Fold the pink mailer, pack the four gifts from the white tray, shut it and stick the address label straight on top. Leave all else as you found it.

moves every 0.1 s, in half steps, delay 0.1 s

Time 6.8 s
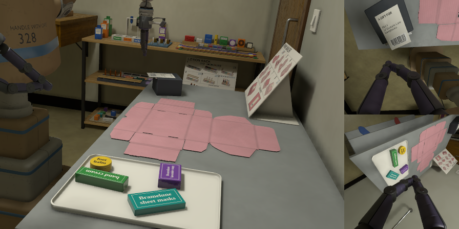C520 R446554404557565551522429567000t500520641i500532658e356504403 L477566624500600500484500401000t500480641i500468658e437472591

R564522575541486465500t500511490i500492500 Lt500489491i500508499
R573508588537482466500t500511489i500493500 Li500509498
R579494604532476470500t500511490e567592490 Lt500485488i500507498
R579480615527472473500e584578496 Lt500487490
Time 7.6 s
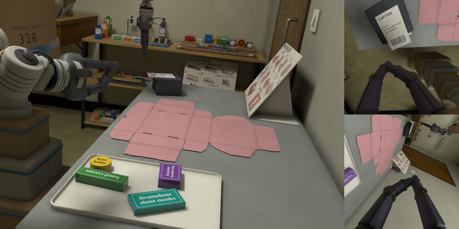C520 R478550444550518584475409535000t500519641i500532658e383533401 L477566624500600500484500401000t500475637i500468656e437472591

R565462573496494490500t500513490i500491498e573488517 Lt500494494i500510500
R553464566493496493500t500516487i500493498e563484518 Lt500492492
R543466558490496493500t500511492e556482519 Lt500492492i500511500
R534470548492496494500t500511491i500490498e549482517 Lt500490490i500512500
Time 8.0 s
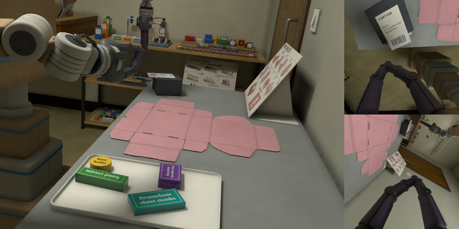C520 R490543458547519586468413537000t500524638i500533657e396530405 L477566624500600500484500401000t500475637i500467657e437472590

R525476536493498495500i500488499e535480514 Lt500493493
R516480526496498496500t500508492i500489499e525488512 Lt500492493i500511500
R506488516t500506494e517496506 Li500511499
R501494507499500499500t500507493 Lt500493493i500510499
